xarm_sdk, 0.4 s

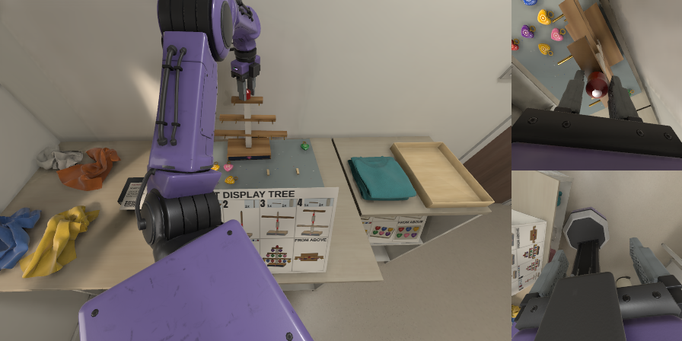R 385 -177 391, 0 0 -100, 0 -100 0, 94. L 429 651 308, 0 1 -100, 95 31 0, 37. Base. Head 57 52. Camera 91 64 709, 34 52 -78, 84 -54 0
right.set_servo_cartesian([384.8, -176.8, 391.4, 180.0, 0.0, 0.1])
right.set_gripper_position(850)
left.set_servo_cartesian([428.9, 651.3, 308.5, 179.8, -0.3, 108.2])
left.set_gripper_position(334)
base.move(0.0, 0.0, 0.0)
head.move(57.3, 51.5)

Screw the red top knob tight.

right.set_servo_cartesian([385.0, -177.3, 391.2, 180.0, 0.0, 0.1])
left.set_servo_cartesian([429.6, 651.0, 309.3, 179.9, -0.2, 164.4])
